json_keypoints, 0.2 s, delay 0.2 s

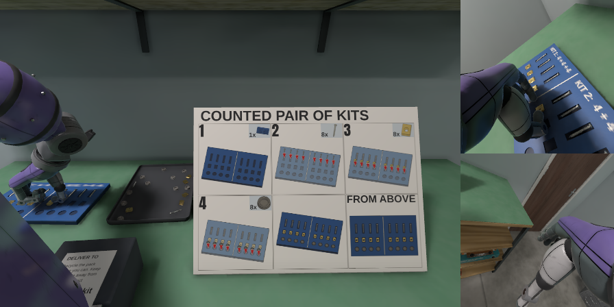R 332 -398 239, 17 0 -98, 98 0 17, 96, tips 15 -12 123, 21 106 124, 4 106 125, -13 107 122. L 177 689 15, -3 2 -100, 73 -69 -4, 10, tips 17 -29 106, 18 -65 108, 6 -43 74, -10 -40 66. Base. Head 45 27. Camera 194 65 369, 63 63 -45, 71 -71 0
{"right": {"points": [311.2, -397.7, 357.3, 275.1, -398.0, 229.0, 389.3, -397.5, 249.3], "thumb": [15.0, -12.1, 123.1], "index": [21.1, 105.7, 124.2], "middle": [4.0, 106.4, 125.3], "ring": [-12.5, 106.8, 121.6]}, "left": {"points": [179.8, 685.9, 135.3, 187.4, 678.7, 14.9, 165.8, 699.0, 16.0], "thumb": [17.3, -29.4, 106.5], "index": [17.8, -64.6, 107.8], "middle": [6.5, -43.4, 73.6], "ring": [-9.8, -40.0, 65.7]}, "base": [0.0, 0.0, 0.000], "head": [0.787, 0.463]}

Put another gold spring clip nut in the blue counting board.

{"right": {"points": [311.2, -397.9, 357.3, 275.1, -398.1, 229.0, 389.3, -397.7, 249.3], "thumb": [14.9, -12.0, 123.1], "index": [21.1, 105.6, 124.3], "middle": [3.9, 106.3, 125.3], "ring": [-12.6, 106.7, 121.6]}, "left": {"points": [199.7, 661.4, 158.8, 206.7, 649.9, 38.6, 190.9, 674.8, 38.9], "thumb": [17.2, -29.0, 106.3], "index": [17.8, -65.1, 107.7], "middle": [6.5, -43.5, 74.2], "ring": [-9.9, -40.0, 65.9]}}
